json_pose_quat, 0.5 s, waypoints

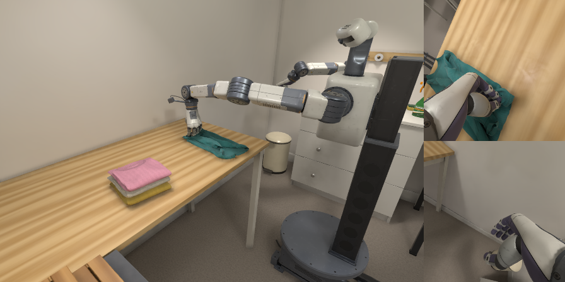R 479 -328 914, 0 0 -100, 100 -9 0, 44, tips 15 17 124, 21 76 126, 4 77 125, -12 77 122, -28 78 109. L 706 307 815, 36 -25 -90, 75 -50 44, 0, tips 14 -43 124, 22 -52 126, 3 -49 125, -13 -47 121, -28 -49 109. Base. Camera -100 1161 1315, 55 -72 -42, -79 -61 1
{"right": {"position": [0.479, -0.328, 0.914], "rotation": [0.000, 0.738, 0.675, 0.000], "gripper": 0.044, "thumb": [0.015, 0.017, 0.124], "index": [0.021, 0.076, 0.126], "middle": [0.004, 0.077, 0.125], "ring": [-0.012, 0.077, 0.122], "little": [-0.028, 0.078, 0.109]}, "left": {"position": [0.706, 0.307, 0.815], "rotation": [0.198, 0.860, 0.459, 0.103], "gripper": 0.000, "thumb": [0.014, -0.043, 0.124], "index": [0.022, -0.052, 0.126], "middle": [0.003, -0.049, 0.125], "ring": [-0.013, -0.047, 0.121], "little": [-0.028, -0.049, 0.109]}, "base": [0.000, 0.000, 0.000]}

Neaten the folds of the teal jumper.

{"right": {"rotation": [-0.002, 0.743, 0.670, 0.003], "ring": [-0.012, 0.077, 0.121], "little": [-0.028, 0.079, 0.109]}, "left": {"position": [0.702, 0.309, 0.811], "rotation": [0.196, 0.858, 0.462, 0.110], "thumb": [0.019, -0.076, 0.106], "index": [0.019, -0.030, 0.116], "middle": [0.005, -0.040, 0.120], "ring": [-0.013, -0.046, 0.121], "little": [-0.028, -0.050, 0.109]}}
